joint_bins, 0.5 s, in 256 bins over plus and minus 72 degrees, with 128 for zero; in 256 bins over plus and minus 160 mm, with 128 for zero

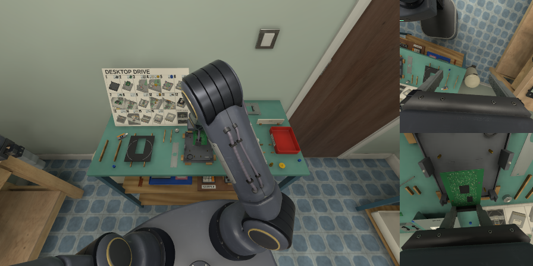R joints -43 53 -42 109 2 7 28, 524 -146 60, 43 -11 -90, 25 97 0, 47. L joints 15 -5 -4 96 -19 82 -18, 328 407 324, 0 0 -100, 0 100 0, 110. Torso joints 540. Base. Head -15 54. Camera 42 -17 724, 56 -15 -81, -26 -97 0

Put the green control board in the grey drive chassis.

130 134 131 127 130 123 130 86 128 128 128 128 128 128 128 255 128 128 128 128 128 128
